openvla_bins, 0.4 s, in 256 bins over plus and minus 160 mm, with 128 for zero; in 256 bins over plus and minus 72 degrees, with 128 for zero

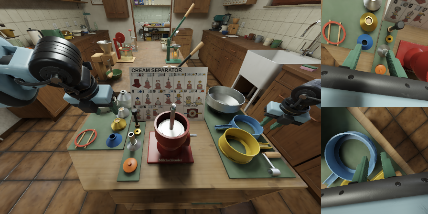R 502 85 499, 10 63 77, 86 33 -38, 28. L -196 15 389, -1 48 88, 100 -1 1, 56. Base. Head 0 42. Camera 1287, 0 -74 -67

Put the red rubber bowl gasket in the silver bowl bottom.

128 128 128 128 128 128 66 67 155 161 134 128 128 129 128 128 128 128 128
